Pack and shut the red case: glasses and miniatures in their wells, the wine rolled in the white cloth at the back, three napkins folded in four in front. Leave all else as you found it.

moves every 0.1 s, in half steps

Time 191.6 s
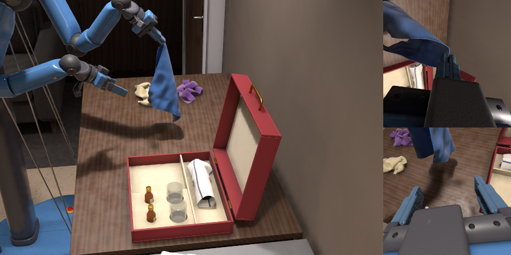C532 R438715668565561544556500417094e322693626 L479682707566574515575434499002e388694723

L498504507523502510500
L498504507524502508500
L497504510524502508500
L497504510523500510500
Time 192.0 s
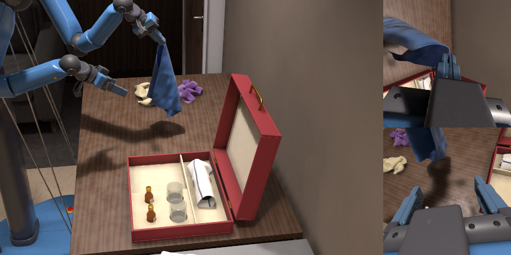C532 R438715668565561544556500417094e322693626 L478683709561574526579439488002e390692721

L499502509523500510500
L499502509523502510500
L499502509523502510500
L498504507525502510500
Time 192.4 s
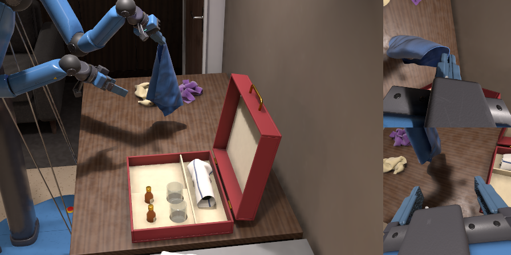C532 R438715668565561544556500417094e322693626 L478684711555573540583450476002e391691718

L498504507524500508500
L499502509523500508500
L499500509523502510500
L498502507523502510500
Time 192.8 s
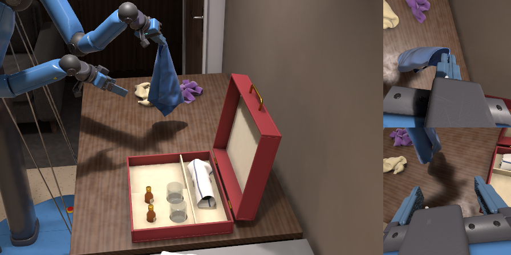C532 R438715668565561544556500417094e322693626 L478684713551568553586461467002e392690716

L498502507523502510500
L499502509525502510500
L499502509524500508500
L498500507523500508500
